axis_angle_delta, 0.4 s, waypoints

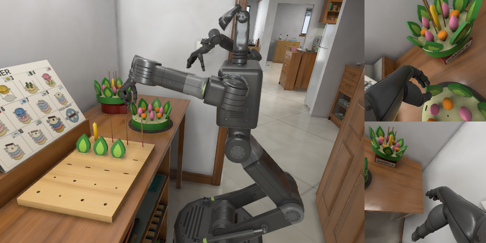R 284 -413 272, 0 0 -100, 93 -37 0, 96, tips 15 -12 123, 21 106 124, 4 106 125, -13 107 122, -28 104 102. L 564 -67 118, -24 -4 -97, -96 -12 24, 17, tips 14 -31 125, 24 -63 126, 7 -63 125, -10 -40 61, -22 -40 55. Base. Camera 25 1026 536, 20 -89 -40, -97 -24 5

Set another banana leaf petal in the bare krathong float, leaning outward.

right position: 0.0 0.1 0.0; rotation: -0.59 -0.81 -0.05 0.1
left position: -3.8 11.8 4.3; rotation: 0.00 0.01 -1.00 24.8; gripper: 2.0; thumb: 0.1 0.2 0.0; index: 0.0 -0.2 0.0; middle: 0.0 -0.1 0.0; ring: 0.0 0.0 0.5; little: 0.0 0.1 0.4
base: 0.0 0.0 0.0
